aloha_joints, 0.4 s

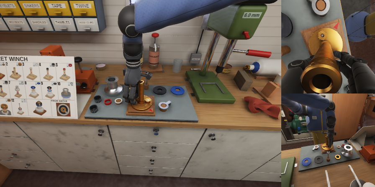R joints 123 10 -110 111 -65 26 26, 619 114 72, -2 1 -100, -97 25 2, 25, tips 0 -25 177, 15 24 178, -15 21 178. Torso joints 549. Camera 140 11 499, 77 11 -63, 14 -99 0
[2.141, 0.173, -1.919, 1.943, -1.127, 0.448, 0.450, 0.16, 0.000, -0.025, 0.177, 0.015, 0.024, 0.178, -0.015, 0.021, 0.178, 0.549]

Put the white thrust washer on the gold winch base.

[2.155, 0.177, -1.908, 1.938, -1.136, 0.469, 0.438, 0.31, 0.000, -0.035, 0.177, 0.015, 0.034, 0.178, -0.015, 0.033, 0.178, 0.549]
